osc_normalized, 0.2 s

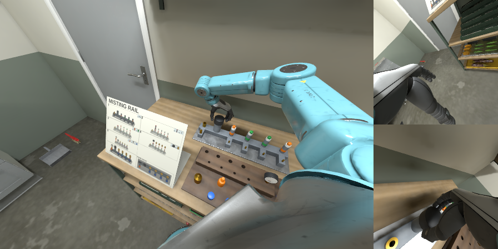R 455 -438 981, 0 0 -100, -49 -87 0, 60, tips 16 9 125, 24 85 126, 6 84 126. L 150 400 754, 0 0 -100, -100 0 0, 96, tips 15 12 123, 21 -106 124, 4 -106 125. Base. Head -30 46. Camera 116 -40 1438, 61 -35 -71, -50 -87 0

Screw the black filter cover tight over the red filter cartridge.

[0.002, -0.002, 0.000, -0.001, 0.000, 0.686, -0.27, 0.000, 0.000, 0.000, 0.000, -0.008, 0.000, 0.000, 0.000, 0.000, 0.000, 0.000, 0.000, 0.000, 0.000, 0.000, -1.00, 0.000, 0.000, 0.000, 0.000, 0.000, 0.000, 0.000, 0.000, 0.000, 0.000, 0.000, 0.000, 0.000, 0.000]
